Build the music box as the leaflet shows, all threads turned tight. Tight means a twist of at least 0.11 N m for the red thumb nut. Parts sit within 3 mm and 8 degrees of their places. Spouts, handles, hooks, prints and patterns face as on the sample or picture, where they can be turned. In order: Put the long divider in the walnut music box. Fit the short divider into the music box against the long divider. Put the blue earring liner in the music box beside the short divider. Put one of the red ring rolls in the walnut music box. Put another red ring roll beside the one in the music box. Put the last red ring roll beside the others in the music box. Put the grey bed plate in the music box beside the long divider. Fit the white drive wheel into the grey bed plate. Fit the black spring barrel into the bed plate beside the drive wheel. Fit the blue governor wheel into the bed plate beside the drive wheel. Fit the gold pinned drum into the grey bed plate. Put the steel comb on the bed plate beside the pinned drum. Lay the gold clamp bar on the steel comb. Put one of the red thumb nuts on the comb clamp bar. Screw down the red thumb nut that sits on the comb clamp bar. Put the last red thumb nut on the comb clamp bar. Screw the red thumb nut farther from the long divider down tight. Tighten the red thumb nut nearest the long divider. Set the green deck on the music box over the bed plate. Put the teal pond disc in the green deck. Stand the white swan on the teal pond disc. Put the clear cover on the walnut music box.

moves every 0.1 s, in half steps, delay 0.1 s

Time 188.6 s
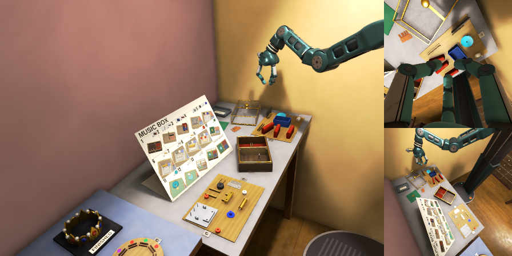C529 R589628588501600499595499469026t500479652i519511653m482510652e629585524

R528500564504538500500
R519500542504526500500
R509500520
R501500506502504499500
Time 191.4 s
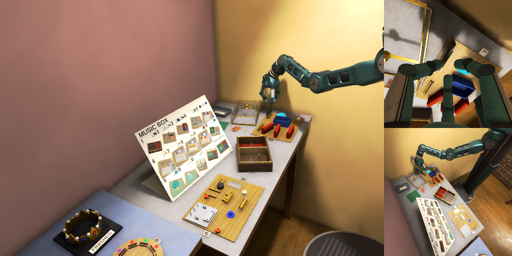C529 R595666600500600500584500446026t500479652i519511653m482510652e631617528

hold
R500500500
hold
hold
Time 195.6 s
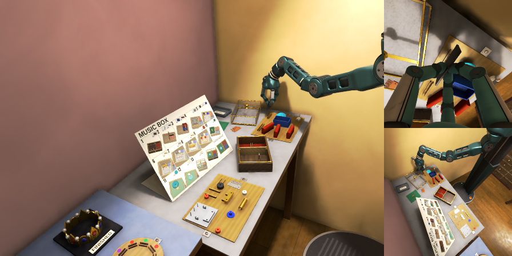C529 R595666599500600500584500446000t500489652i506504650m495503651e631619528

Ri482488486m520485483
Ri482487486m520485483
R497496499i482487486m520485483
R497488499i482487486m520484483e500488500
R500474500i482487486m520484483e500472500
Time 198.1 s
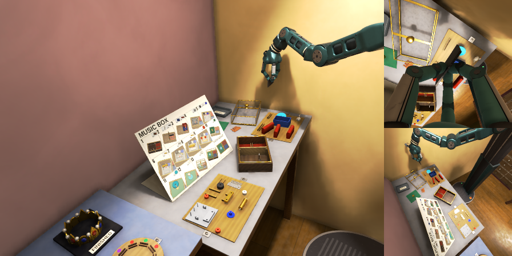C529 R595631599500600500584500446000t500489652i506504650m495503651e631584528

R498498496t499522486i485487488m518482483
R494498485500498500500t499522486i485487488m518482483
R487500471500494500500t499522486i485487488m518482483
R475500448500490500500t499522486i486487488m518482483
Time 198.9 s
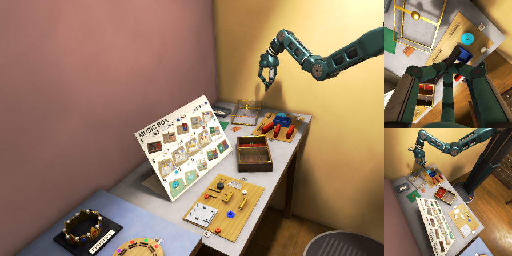C529 R585631579501600500590500456000t500489651i506504650m495503651e626599516

R451500399498484501500t499522486i486487489m517481483
R451500399497482499500t499522486i487487489m517481483
R452500401497482499500t499522486i487487489m517481483
R449502400499484498500t499522486i487487489m517481483
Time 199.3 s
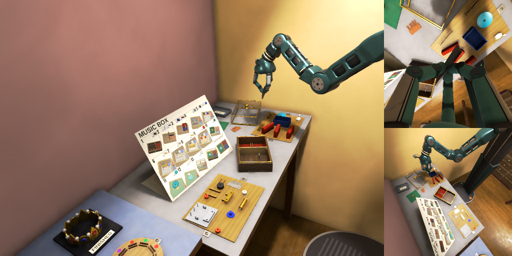C529 R574631557501600500595499468000t500489651i506504650m495503651e622607505

R450510402499484498500t499522486i487487490m517481484
R452524405497484499500t499522486i487487490m517481484
R456542410498484501500t499522486i487487490m517481484
R460562419498486501500t499522486i487487490m517481484
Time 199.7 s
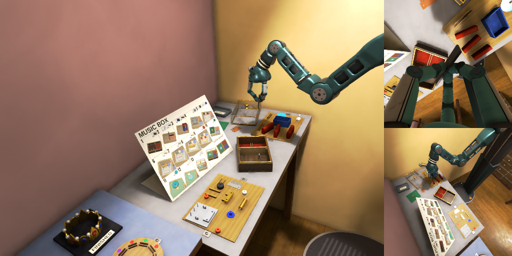C529 R564636537502600500598498479000t500489651i506504650m495503651e619613493

R467576429498488501500t499522486i487487490m517481484
R471586439500488500500t499522486i488487490m517481484
R472590442500490500500t499522486i488487490m517481484
R474582450500490500500t499522486i488487490m517481484
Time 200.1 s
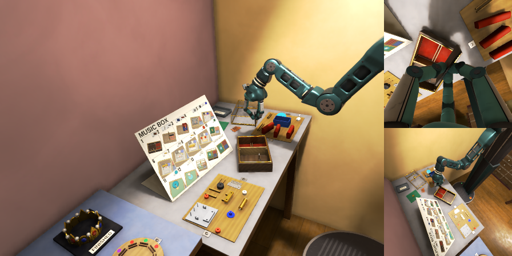C529 R558653524502600500599498487000t500489651i506504650m495503651e622618483

R479570457500492500500t499522486i488487490m516481484
R485550472t499522486i488487491m516481484
R492532482498498501500t499522486i488487491m516480484
R496512491499498503500t499522486i488487491m516480484
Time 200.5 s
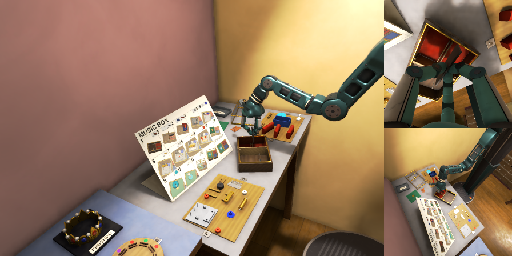C529 R554664517503600500600497491000t500489651i506504651m495503651e623620479

R499504498t499522486i488487491m516480484
Rt499522486i489487491m516480484
Rt499522486i489487491m516480484
R500498500t499522486i489487491m516480484
Rt499522486i489487491m516480484
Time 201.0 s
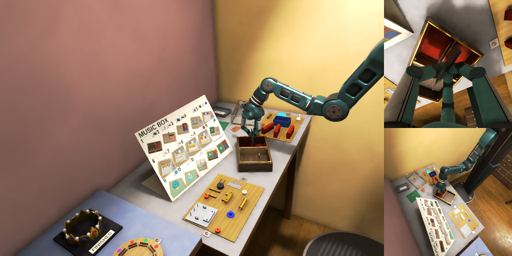C529 R554665516502600500600498492000t500489651i506504651m495503651e624621478

R500500500502500499500t499523486i489487491m516480484
R500500500503500501500t499523485i489487491m516480484
R498504501503500503500t499523485i489487491m516480484
R498508501506500504500t499523485i489487491m515480484
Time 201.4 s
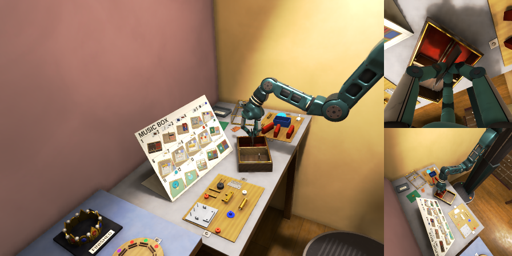C529 R554665517501600501600499492000t500489651i506504651m495503651e624621478

R500518500t499523485i490487491m515480484
R500524500t499523485i490487491m515480484
R500528500t499523485i490487491m515480484
R500528500501500502500t499523485i490487491m515480484
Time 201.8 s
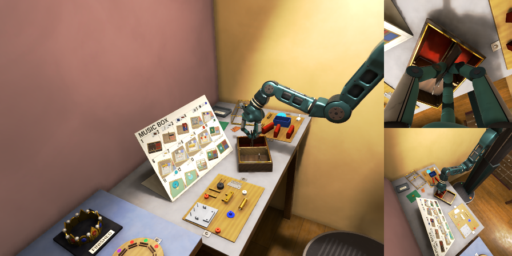C529 R554669517500600503600500492000t500489651i506504651m494503651e625622477

R500526500t499523485i490487491m515480484
R500518500t499523485i490486491m515480484
R502512499t499523485i490486491m515480484
Rt499523485i490486491m515480484
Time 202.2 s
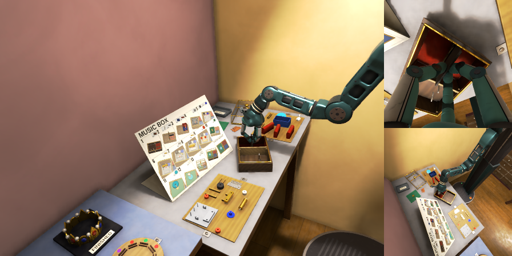C529 R554674517499600504600501492000t500489651i506504650m494503651e626622476

Rt499523485i491486492m515480484
Rt499523485i491486492m515480484
Rt499523485i491486492m515480484
R500500500t499523485i491486492m515480484
R500504500502498499500t499523485i491486492m515480485
R500510500t499523485i491486492m515480485
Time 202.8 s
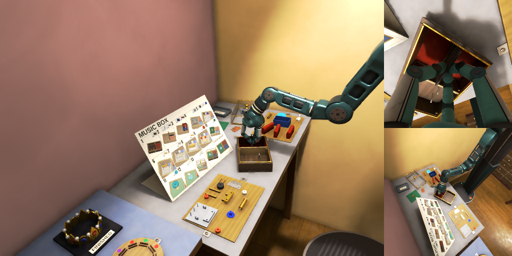C529 R554674517499600504600501492000t500489651i507504650m495503651e626622476

R500516500502500499500t499523485i491486492m515480485
R500518500502500499500t499523485i491486492m515480485
R500516500t499523485i491486492m515480485
R500512500t499523485i491486492m515480485
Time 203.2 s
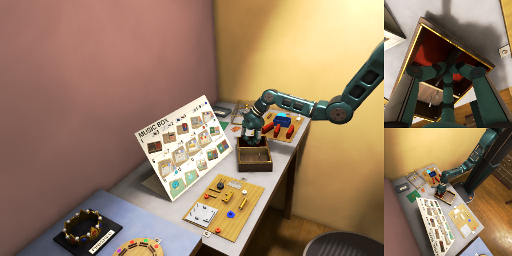C529 R554677517500600505600500493000t500489651i507504650m494503651e626622476

Rt499523485i491486492m515480485
Rt499523485i492486492m515480485
Rt499523485i492486492m515480485
Rt499523485i492486492m515480485
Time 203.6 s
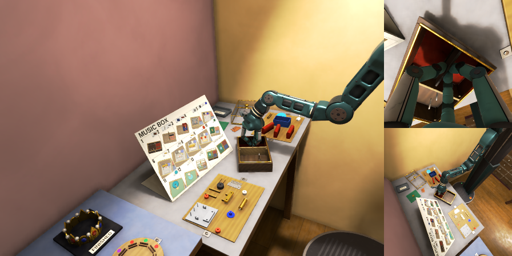C529 R554678517500600505600501493000t500489651i507504650m494503651e626622476

Rt499512493i495493496m509491493
Rt500499500i499500500m501500500
Ri501500500m499500500
Rt500499500i501501500m499501500
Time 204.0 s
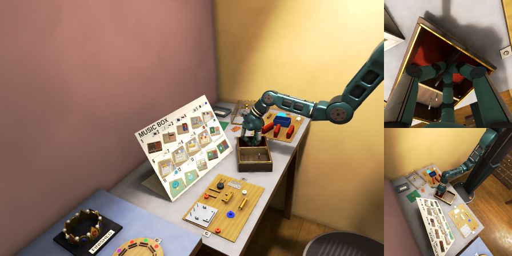C529 R554678517500600505600501493003t500486652i507504651m494504651e626622476

Rt500499500i502501500m498501500
Rt500498500i502501500m498501500
Rt500498499i502501500m498501500
Ri502501500
Ri502501500m496502500
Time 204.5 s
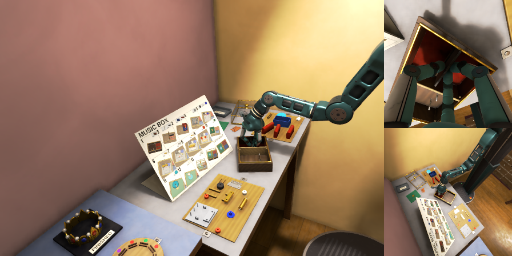C529 R554678517500600505600500493008t500484652i510506651m491505651e626622476

Rt500500501i503502501m496503501
R500496500i503502501
R500492500t500500501m497502501
R500484500i502501501
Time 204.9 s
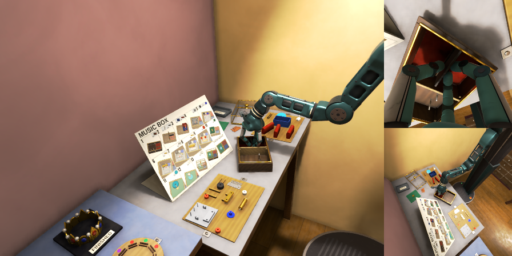C529 R554678517500600505600500493014t500484652i513507652m487507652e626622476

R500472500
R500464500
R500462500
R500466500
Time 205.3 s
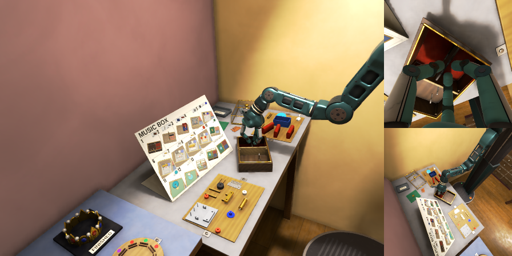C529 R554672517500600505600501493016t500484652i514508652m486508652e626622476

R500472500
R500484500
hold
hold
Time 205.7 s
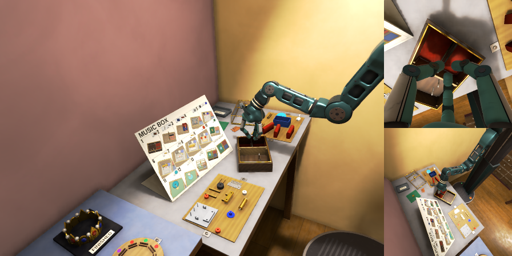C529 R554667517500600505600501493016t500484652i514508652m486508652e626622476

hold
R509498509t500494500i505503500m495503500
R519498522t500489500i510506500m490506500
R535498539t500489500i510506500
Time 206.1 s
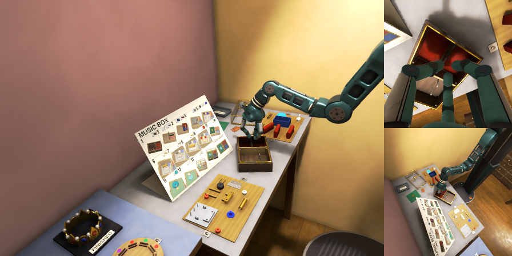C529 R556667519500600505600500493025t500479652i518510652m482510652e626622477

R550500554498498501500
R562500567m497502500
R568500575497498499500
R572498578497498499500
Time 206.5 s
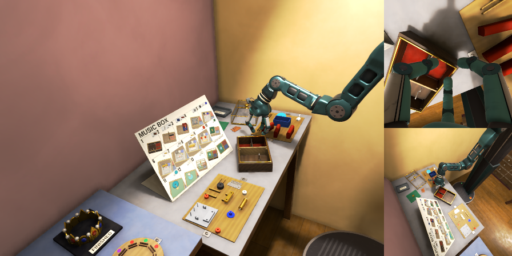C529 R568667532500600504600501494040t500472652i524514652m476514652e630622482

R572498578
R571500576499498498500
R569500577497496499500
R570500579
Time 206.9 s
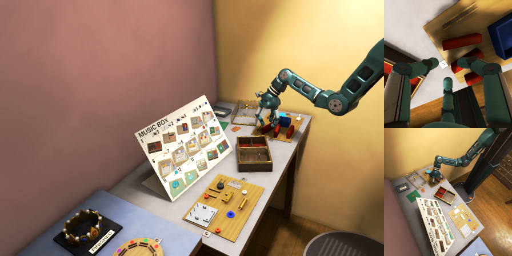C529 R583667548500600502600500496040t500472652i525514652m476514652e634620490

R572500578
R571500576499498498500
R568498575497498499500
R560498567
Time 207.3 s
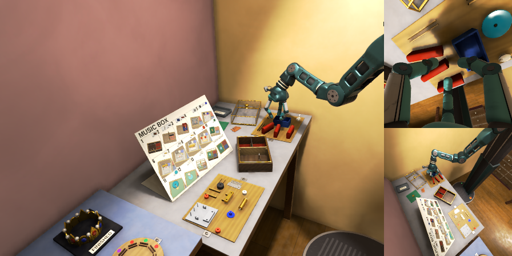C529 R597667564500600501600500497040t500472652i525514652m476514652e638615502

R550500554500498500500
R534500537
R519498522
R509498509
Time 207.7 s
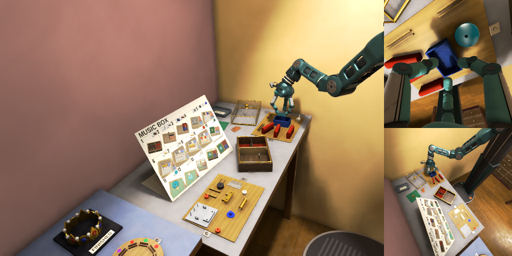C529 R605667573500600500600500498040t500472652i525514652m476514652e641610509

hold
R499500498
hold
hold
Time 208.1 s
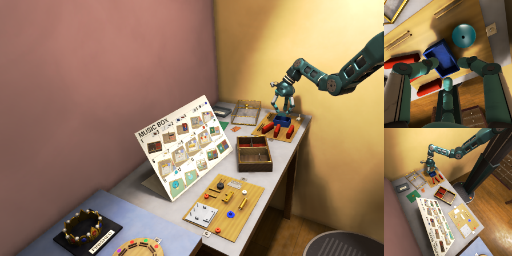C529 R606667573500600501600500498040t500472652i525514652m476514652e641610509

hold
R500512500
R500524500
R500538500497500499500
R501544502
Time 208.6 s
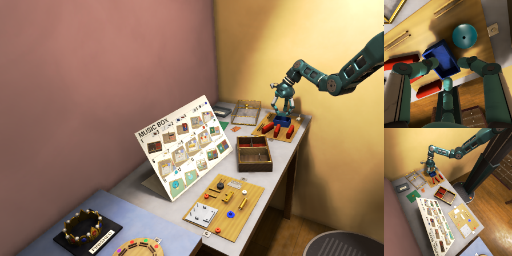C529 R606670573500600500600500498040t500472652i525514652m476514652e641610509

R501536502
R500522500
R500510500
hold
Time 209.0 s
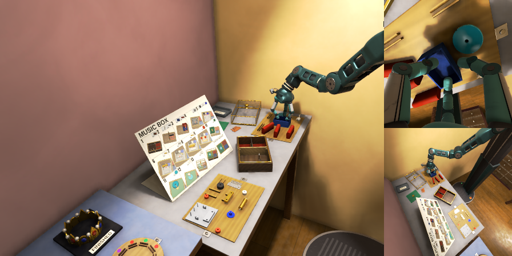C529 R606677573500600499600500498040t500472652i525514652m476514652e640609510

hold
Rt500497500i503501500m497502500
Rt500491500i507504500m492504500
Rt500490500i508505500m492505500
Rm493504500
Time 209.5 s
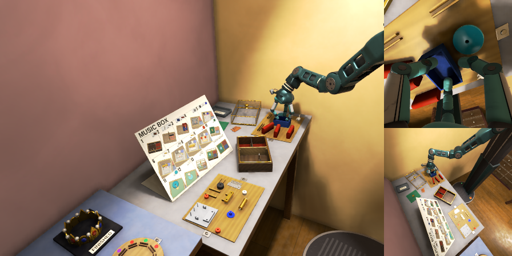C529 R606677573500600500600500498047t500468652i528516652m473515652e640609510

Rt500492501m492505501
Rt500492501m491505501
Rt500491501m489506502
Rt500491501m488507502
Rt500490502m487507503
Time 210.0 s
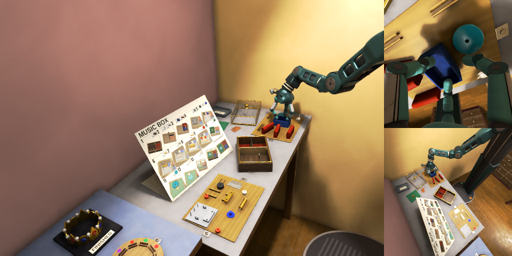C529 R606676573501600499600499498053t500466651i533519652m472516651e640609511

Rt500489502m486508503
Rm485509503
R500500500t500488502m484509503
R500494500m483510503
R500482500t500487502m482510503
R500466500t500486502m481511503
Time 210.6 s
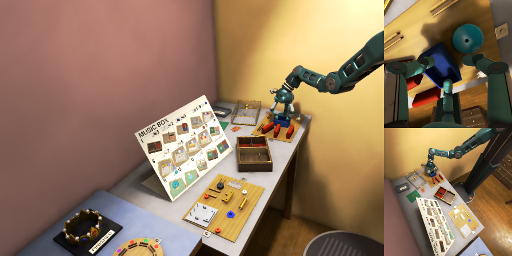C529 R606675573501600499600499498054t500465651i533519652m472516651e640609510

R500458500t500485502m480512503
R500458500m479512503
R500466500t500483503m478513503
R500476500m477513503
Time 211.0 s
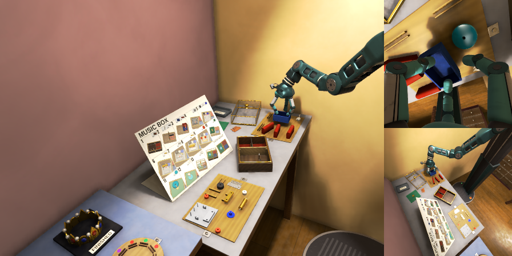C529 R606667573500600500600500498054t500466651i533519652m472516651e641609510

Rt500482503m476514503
Rt500481502m475515502
Rt500480502m474515502
Rt500479502m473516502
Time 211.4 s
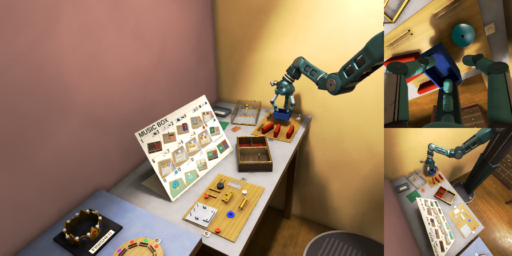C529 R606665573500600500600500498054t500466652i533519652m472516652e641609510

R499498498500498500500t500478502m472516502
R497496497500492500500t500477502m471517502
R495496493501482502500t500476502m470517501
R493492488505470502500t500475502m469518501
R490490483510458502500m468518501
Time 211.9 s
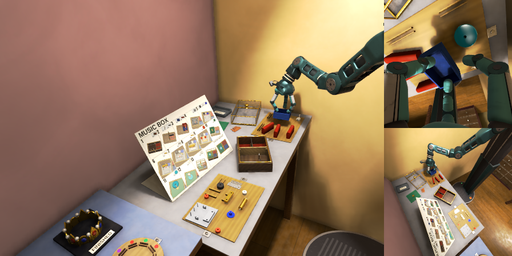C529 R605664572500600501599500511054t500466652i533519652m471516652e640609510

R485488476519448505500t500474502m467519501
R483486472527442508500m466520500
R485484472532440508500t500473501m465520500
R485484472533440505500m464521500
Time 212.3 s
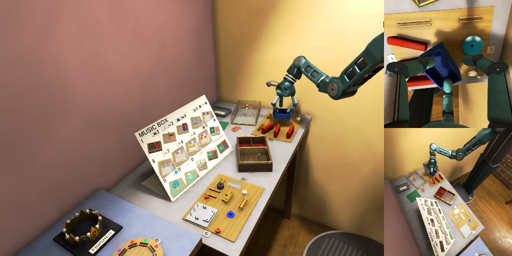C529 R602661567492598518587499549054t500466652i533519652m471517652e641614503

R483486472536440502500t500472501
R484488474537442499500m462522499
R484488474540442496500t500471502m461522499
R484488474541444493500m460523499
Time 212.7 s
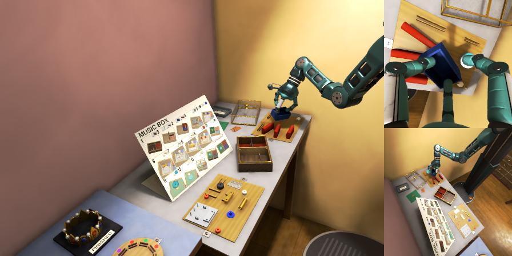C529 R598658562480590538559480578054t500466651i533519652m471517652e642620494

R486490473541446493500t500470502m460523498
R484492474542446490500m459524498
R484496474539446485500m458524497
R482498475537448479500t500469502m457525497
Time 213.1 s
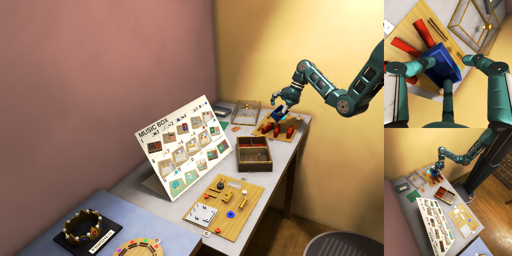C529 R594656557468579553523452585054t500466651i533519652m471517652e642624485

R482500475536448478500
R483502472535450476500t500468501
R483500472534450474500
R482500475531450471500t500467501
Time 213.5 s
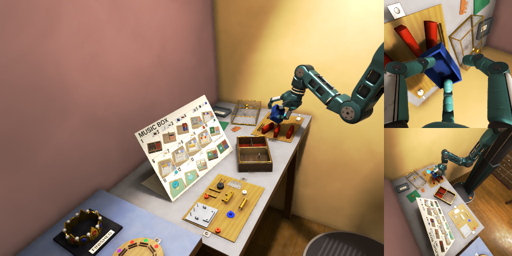C529 R591656552460570559483431571054t500466651i533519652m471517652e643626477

R482500475527450468500
R481500476527450466500t500466501
R482500475523450464500
R482500475520450461500
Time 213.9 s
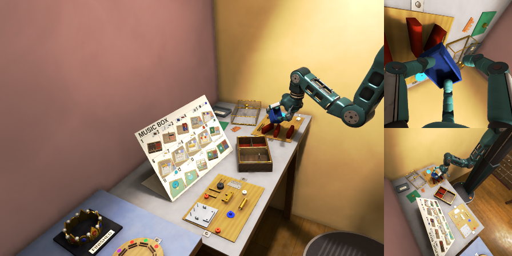C529 R587656546456570557444429543054t500466651i533519652m471516652e641627473

R482498475518450461500t500465501
R481500476519450463500
R481500476516450462500
R482500475513448461500t500464501m457525497
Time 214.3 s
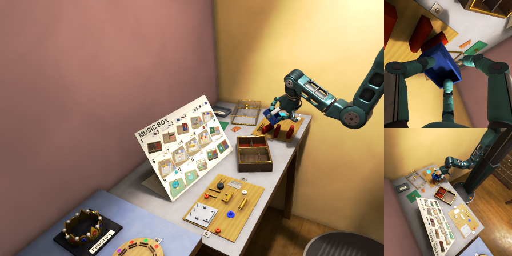C529 R583656541456575550417445509054t500466651i533519652m472516652e639627472

R481498478509448461500
R481498478505448461500
R480496478499446459500t500464501
R481498478497444458500t500463501
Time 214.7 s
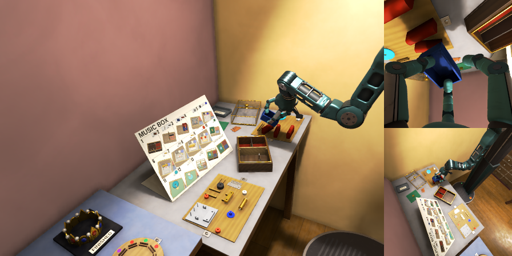C529 R579656536463585537408472473054t500465651i533519652m472516651e634625472

R480498480493444459500
R482502479491444460500
R481502478490442463500
R481504478489440465500t500463501
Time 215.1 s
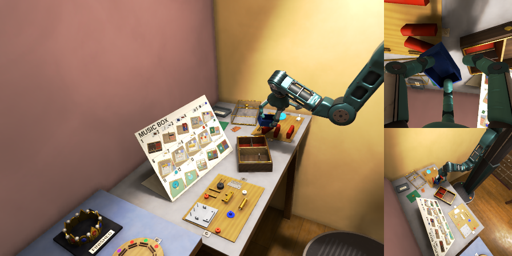C529 R576656531478596519422494438054t500465651i533519652m472516651e627623475

R480506478486438469500
R481510478483440471500
R480512478482438473500t500463500
R481512478483438477500
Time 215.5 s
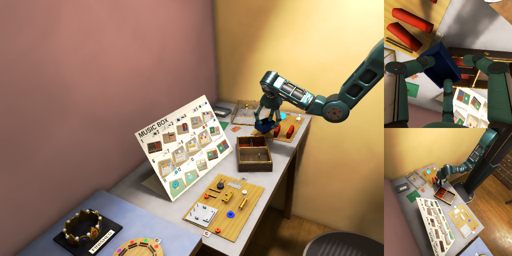C529 R572658526495600501456499410054t500465651i533519652m472516651e621620477

R481512476489436485500
R482514473494434496500
R481514471496432502500
R483512472497434503500
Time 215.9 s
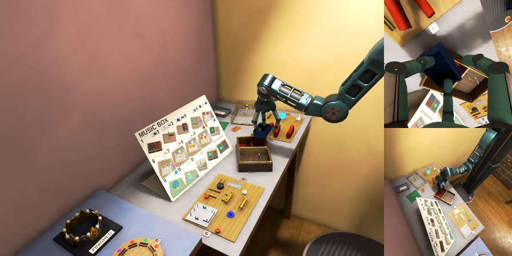C529 R568661520503600495503495400054t500465651i533519652m472516651e622621475

R486510478499444503500
R488510483499456503500
R491508489499470503500
R495504493499482503500
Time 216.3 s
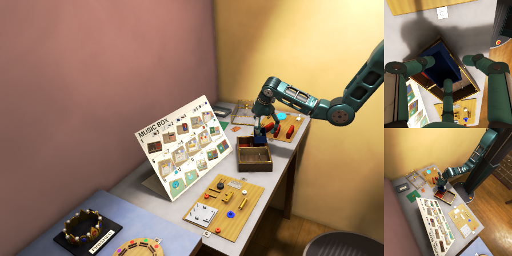C529 R565663516503600495536494407054t500465651i533519652m472516651e626623472

R498500496
R499500498500498500500t500464500
hold
hold
